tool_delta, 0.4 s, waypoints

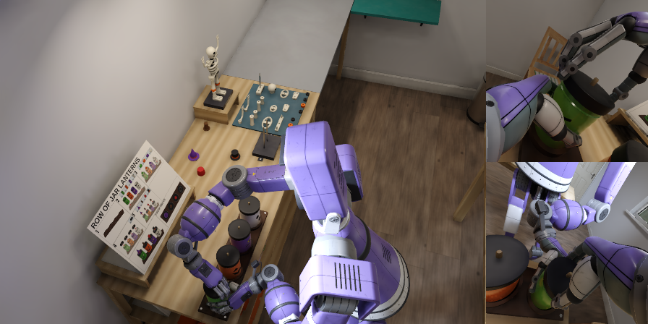R -177 1412 620, 2 100 0, 82 -2 -58, 82, tips 16 1 125, 21 98 126, 4 97 125, -12 94 122. L -184 1490 618, -87 37 32, 34 0 94, 74, tips 15 -2 125, 21 -93 127, 4 -90 126, -13 -91 122. Base. Camera 1552, -4 77 64, 100 6 0

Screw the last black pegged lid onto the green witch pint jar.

R502501506497499601485t502533498i499482503m500484499r500500500 L500500500500500500485t499467498i500508501m500514498r501507500 B500500500
